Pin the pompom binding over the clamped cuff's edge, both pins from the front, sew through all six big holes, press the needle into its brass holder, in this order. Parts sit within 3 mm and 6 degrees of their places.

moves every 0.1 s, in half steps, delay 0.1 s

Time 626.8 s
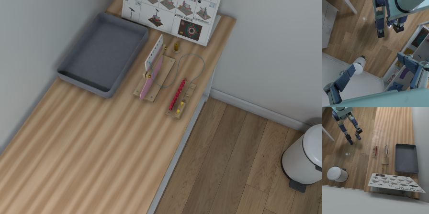C563 R622683246500600500405500468138e584608167

hold
B501499501
B503497504
B506494507
B510490511
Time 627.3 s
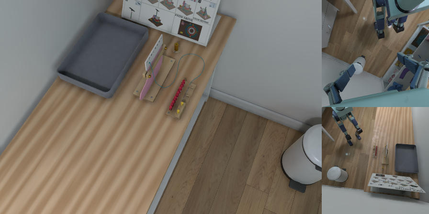C563 R622683248500600500406500467138e585608168

B513487515
B515484519
B518481522
B522478525
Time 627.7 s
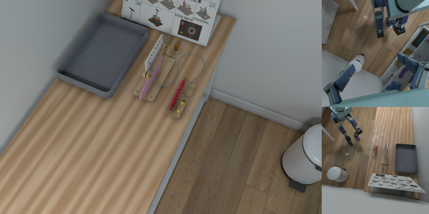C563 R622683258500600500407500462138e589608176

B525475528
B527473531
B528472533
B531470536
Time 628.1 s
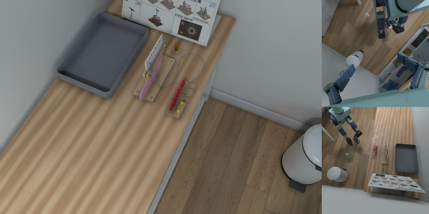C563 R620683276500600500411500454138e595608192

B533468538
B535466540
B536464542
B536464542
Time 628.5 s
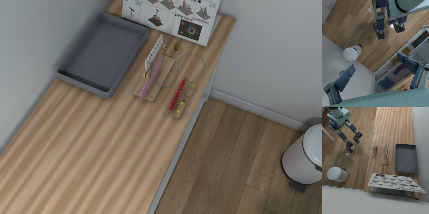C563 R615683298500600500418500443138e600608212

B538463544
B538463544
B539462545
B539463544
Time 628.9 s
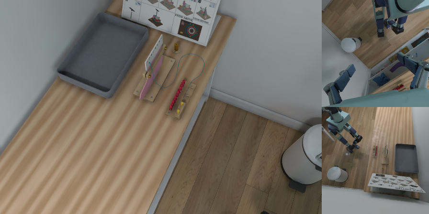C563 R606683323500600500426500433138e604608235

B538463543
B537463543
B537464543
B536466541
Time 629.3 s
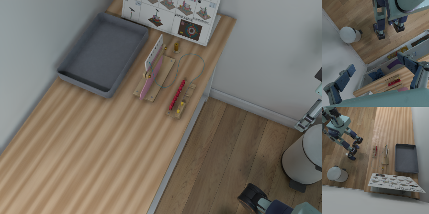C563 R593683347500600500437500423138e604608257

B535466540
B532468537
B530470536
B528472533
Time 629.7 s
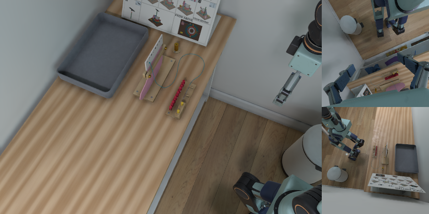C563 R582683363500600500445500417138e601608277

B526474531
B524476528
B521478525
B518481521
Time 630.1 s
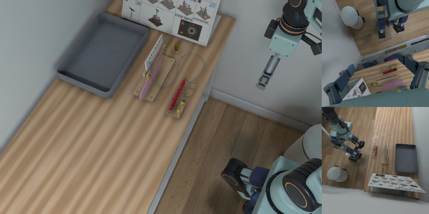C563 R571683376500600500452500412138e598608292

B515485517
B513488515
B509491511
B506493507
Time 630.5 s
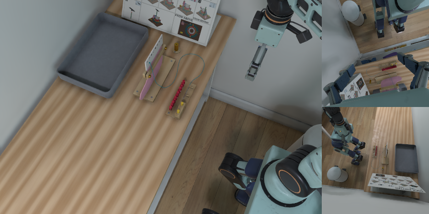C563 R565683382500600500456500410138e595608299

B502497503
hold
hold
hold
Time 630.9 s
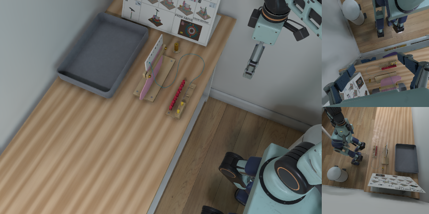C563 R565683382500600500457500410138e595608300

hold
hold
R496504501500504500500
R486510505499510501500
R473520509497518503500
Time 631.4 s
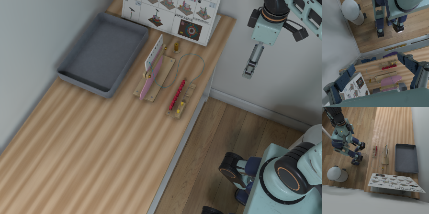C563 R563684383500600499454499411138e594608301

R461530514496526504500
R451538515494534503500
R440546515494544503500
R432554515494550503500
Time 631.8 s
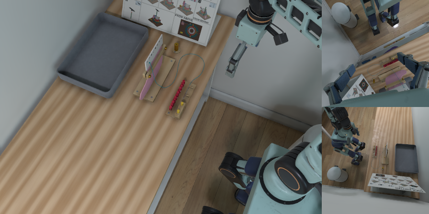C563 R553692386497600496432495427138e589608309

R427558513496554501500
R423564512494560500500e444510539
R422568507496562498500e432512533
R418572506497568497500e424516527
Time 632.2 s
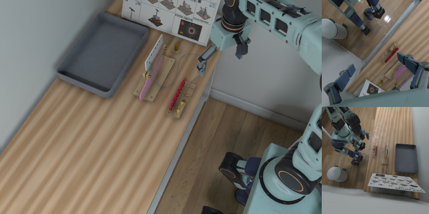C563 R537705389496600493408493462138e577610318

R422570505500566494500e427518522
R433564502502562496500e433520513
R441558498504556496500e438520507
R446554498504552496500e442520500
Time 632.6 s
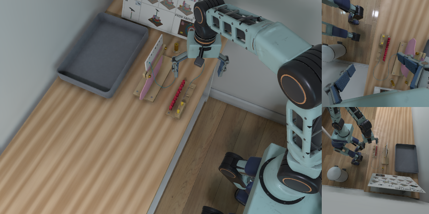C563 R522720389498600495400498508138e561614322

R455546499506546497500e448520497
R463538499506538497500
R470530498506530497500
R482520498504520499500
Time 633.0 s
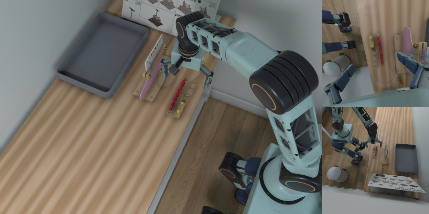C563 R513729389500600499407501537138e551618321

R492508500503510500500
R497504500
hold
hold
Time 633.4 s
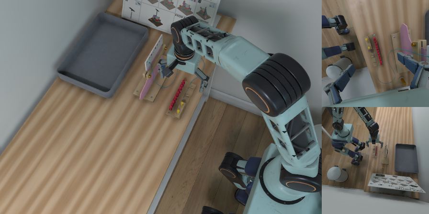C563 R512730389500600500409500541138e550619321

hold
R497510500500500500460
R494522500500500500460
R490530501500500500460
R491528503500500500460
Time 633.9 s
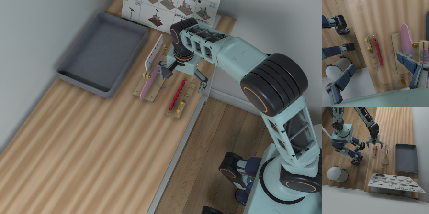C563 R511733389500600500409500541125e548620322

R491530503500500500460
R493530501501500501460
R493530501501500501460
R493528501500500500460
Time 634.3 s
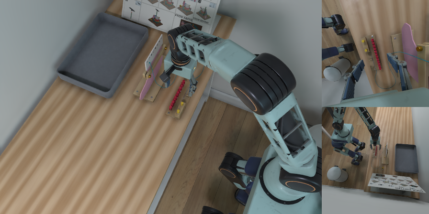C563 R510740389500600500409500541068e544623324

R494532500500500500469
R497534500
R499532501
R500530500
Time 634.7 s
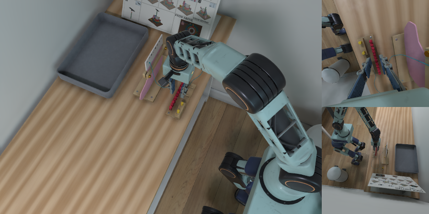C563 R508747389500600500409500541030e541626326

R500518500
R500506500
R500500500
R500500500500500500470
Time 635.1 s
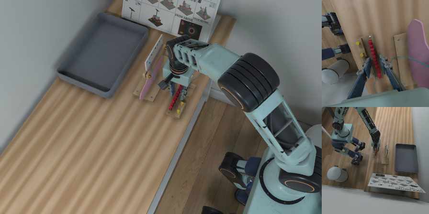C563 R508750389500600500409500541030e540627327

hold
hold
hold
hold
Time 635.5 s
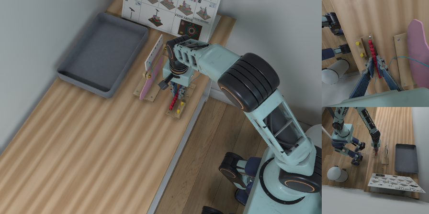C563 R508750389500600500409500542009e540627327

hold
hold
hold
R500482500
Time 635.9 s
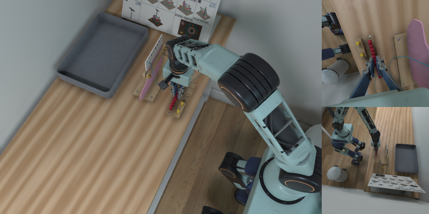C563 R508750389500600500409500542008e540627327

R500460500
R500434503
R497416508e525480480
R495408515e523482484
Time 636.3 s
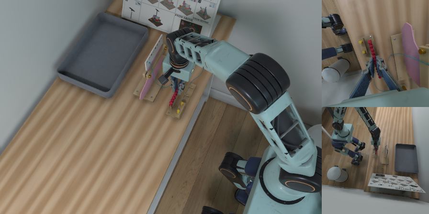C563 R508737390500600501409499541008e545622323

R495406518e523486492
R496408523e518490499
R494406525e514492503
R492410527e507498507
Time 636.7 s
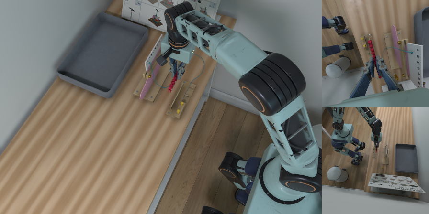C563 R507716395500600500409500541008e549620322

R486416532e497504514
R475432540e481518526
R465448547e468528539
R463470543e468532539
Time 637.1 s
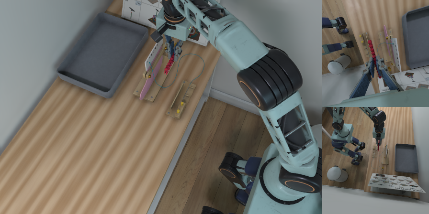C563 R502700403500600500409500542008e546623327

R471486533e475526532
R482496519e487516518
Re497504506
hold
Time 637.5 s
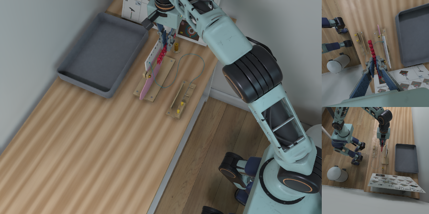C563 R498699408500600500409500541008e543627332

hold
R487500507504500510500
R473502512508500520500
R466504516511500526500
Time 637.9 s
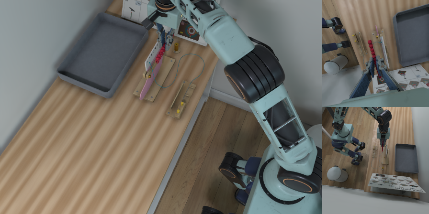C563 R495699409493600503409493541008e544625331

R463506516512500527500
R471510513511500523500
R483514508508502514500
R491518503
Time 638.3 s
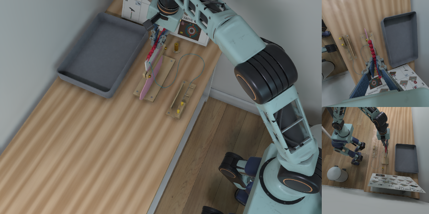C563 R489701412478597510412476541008e548622329

R496516501
R499514501
R500510500
hold
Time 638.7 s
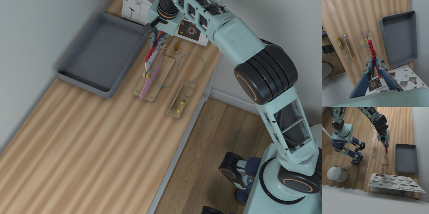C563 R489704412477597511412475541008e548622329

R500506500
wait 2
R500504500
R497502500
R496500501
R494500503
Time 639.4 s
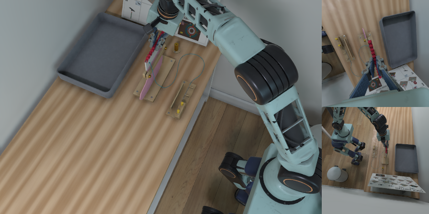C563 R488704412477597511412475541008e547623329

R497500503
R494500503500500500500
R493502504496500490500
R491502505491500481500
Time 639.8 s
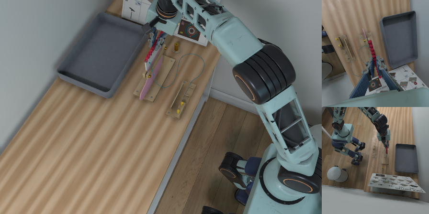C563 R488704412479597509412477541008e545625331

R491504505488500476500
R493508504489500474500
R494514503495500483500
R499516501497500491500
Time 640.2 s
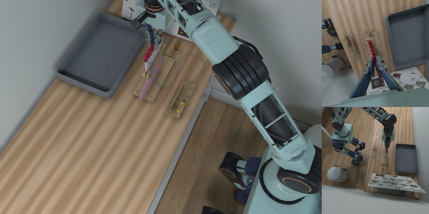C563 R487704413498600501409498542008e536635339

R500516500
R500516500
R500510500
R500504500
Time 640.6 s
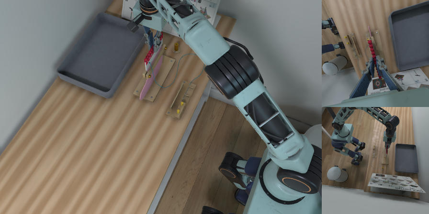C563 R487708413500600500409500542008e535636339

hold
hold
R500502500500500500517
hold
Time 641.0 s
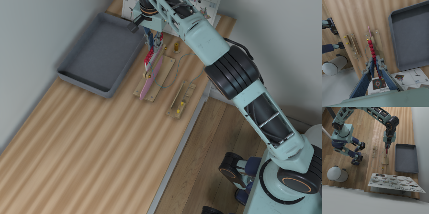C563 R487708413500600500409500542010e535636339

hold
hold
hold
hold
R500488500
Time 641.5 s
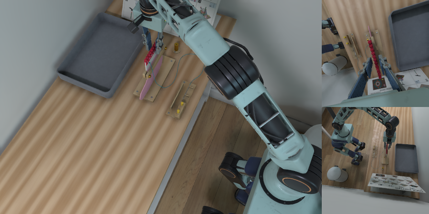C563 R487708413500600500409500542025e535636339

R500470500
R507456493
R517452484
R534462466
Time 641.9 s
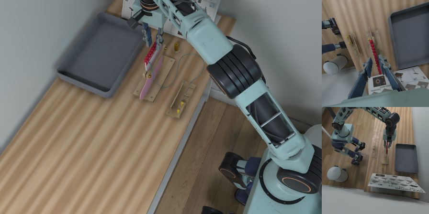C563 R488700411500600500409500542025e537633338

R554486447500498500500
R559512434
R552530429
R539548430499500499500e537464446
